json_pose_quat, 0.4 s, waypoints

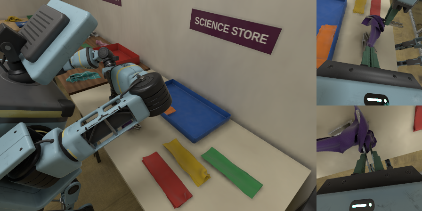R 430 -33 141, 0 0 -100, -17 -98 0, 22. L 525 139 177, -12 -77 -62, -99 16 0, 2. Base. Camera 119 -638 714, 53 58 -62, 75 -66 2
{"right": {"position": [0.430, -0.033, 0.141], "rotation": [0.002, -0.996, 0.087, -0.002], "gripper": 0.022}, "left": {"position": [0.525, 0.139, 0.177], "rotation": [0.330, 0.584, -0.686, 0.281], "gripper": 0.002}, "base": [0.000, 0.000, 0.000]}

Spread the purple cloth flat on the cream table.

{"right": {"position": [0.430, -0.033, 0.142], "gripper": 0.013}, "left": {"position": [0.534, 0.146, 0.178], "rotation": [0.337, 0.577, -0.689, 0.281], "gripper": 0.000}}
